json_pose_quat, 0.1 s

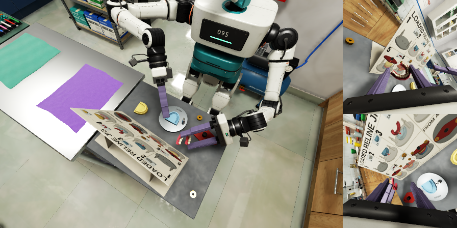R 554 -65 197, 54 44 -72, -60 -39 -69, 76. L 602 56 130, 56 -74 -38, -14 -53 84, 69. Base. Camera 796 86 736, -40 -21 -89, -46 89 0
{"right": {"position": [0.554, -0.065, 0.197], "rotation": [0.344, -0.821, 0.431, -0.149], "gripper": 0.076}, "left": {"position": [0.602, 0.056, 0.130], "rotation": [0.476, 0.826, 0.084, 0.290], "gripper": 0.069}, "base": [0.000, 0.000, 0.000]}

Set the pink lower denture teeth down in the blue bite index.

{"right": {"position": [0.562, -0.070, 0.218], "rotation": [0.400, -0.728, 0.554, -0.050]}, "left": {"position": [0.608, 0.024, 0.158], "rotation": [0.551, 0.764, 0.246, 0.229], "gripper": 0.059}}
